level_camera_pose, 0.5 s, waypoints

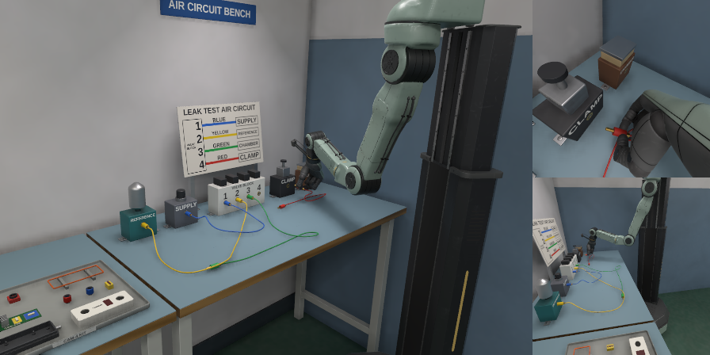R 169 547 1707, -44 90 -7, 59 35 73, 0, tips 19 43 128, 24 68 130, 8 54 76, -13 52 68. Base. Camera 1413, 1 28 96, 100 -3 0
R542637677456590493559535573000t500500500i500500500m500500500r500500500 B500500500

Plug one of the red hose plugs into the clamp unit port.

R538638680440578516561532572000t508529482i507472479
